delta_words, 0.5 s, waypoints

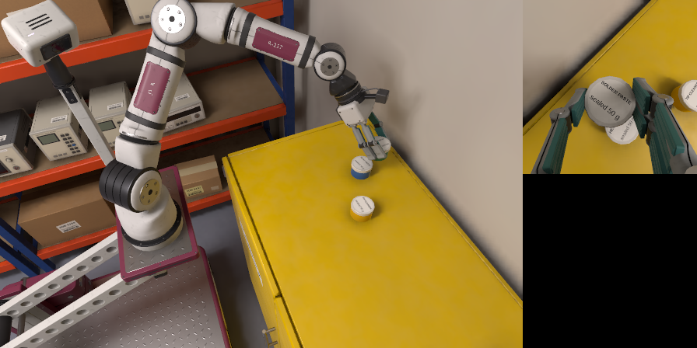R 245 654 632, 51 80 -31, -51 -1 -86, 52. Camera 1675, -6 76 65, 100 8 0

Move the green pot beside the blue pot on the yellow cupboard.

R right 13 down 46 away 77 ccw 5 close 10
